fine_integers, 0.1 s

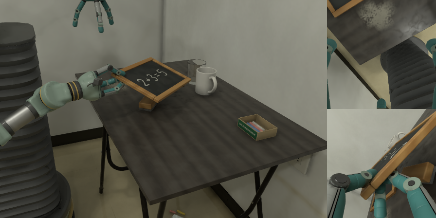R 470 -230 125, 98 19 5, 5 1 -100, 1, tips 0 -15 145, 3 3 145, -6 1 145. L 452 37 250, 0 0 -100, 0 -100 0, 142, tips 0 82 147, 71 -41 147, -71 -41 147. Camera 204 -1155 499, 37 81 -45, 92 -40 3
47021,-23021,12492,-12524,10351,-10816,63,0,-1492,14541,336,272,14472,-568,55,14480,45169,3662,25021,-31394,-38,14,14210,0,8202,14656,7110,-4105,14652,-7110,-4103,14653

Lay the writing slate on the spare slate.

50832,-18136,12721,-13203,9319,-9661,2552,0,775,13133,-2401,-1442,11884,2264,-1306,11908,45135,3659,25032,-31405,-37,-6,14210,0,8202,14656,7110,-4105,14652,-7110,-4103,14653
